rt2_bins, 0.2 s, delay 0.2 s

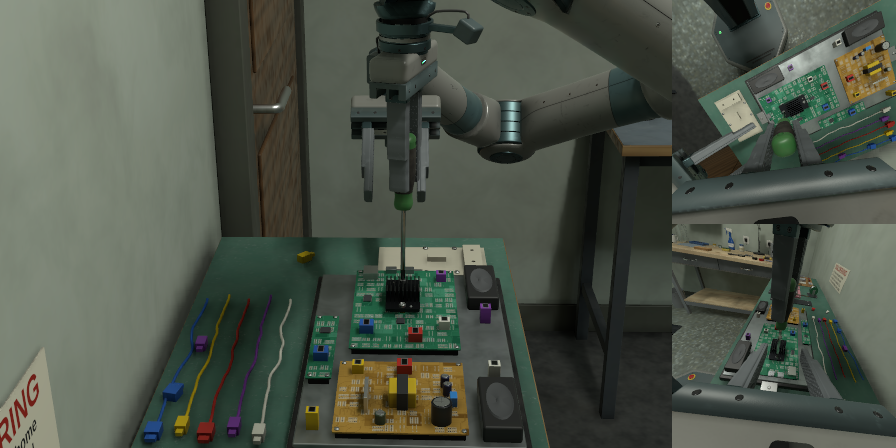R 554 -35 145, -3 88 -47, 100 4 0, 60. L 539 36 191, 0 1 -100, 28 96 1, 33. Base. Camera 497 1234 629, 10 -92 -39, -99 -10 -2

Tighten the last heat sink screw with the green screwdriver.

0 128 128 128 128 128 128 135 129 127 128 128 127 203 209 128 128 128
